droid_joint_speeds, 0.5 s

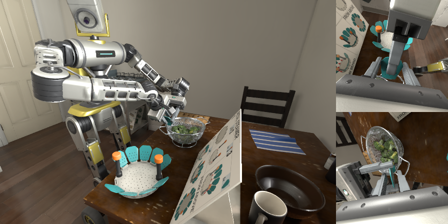R joints 74 31 -92 92 100 -46 52, 455 18 182, 1 65 -76, -1 -76 -65, 28. L joints 38 27 -42 92 84 -73 -53, 454 20 183, -2 -76 -64, -100 2 0, 57. Torso joints 463. Base. Camera 796 -573 484, -46 81 -37, 87 49 1

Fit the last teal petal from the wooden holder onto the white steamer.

[0.00, 0.00, 0.00, 0.00, 0.00, 0.00, 0.00, 1.00, 0.00, 0.00, 0.00, 0.00, 0.00, 0.00, 0.00, 0.53, 0.000, 0.000, 0.000, 0.000]
